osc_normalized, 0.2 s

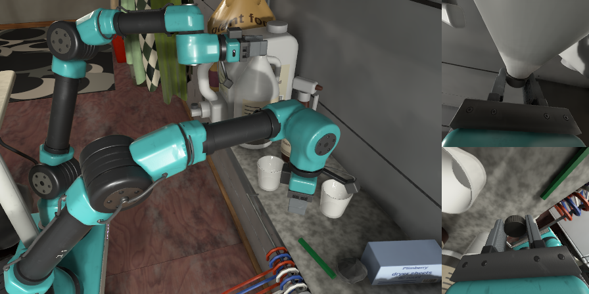R 689 -254 66, -1 0 -100, -49 -87 0, 37. L 691 104 316, 100 0 0, 0 100 1, 32. Camera 400 -736 609, 17 79 -59, 98 -21 1

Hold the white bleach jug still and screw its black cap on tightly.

[0.000, 0.000, 0.000, 0.000, 0.000, 0.000, 0.30, 0.000, 0.001, -0.013, 0.000, 0.000, 0.000, 0.39]
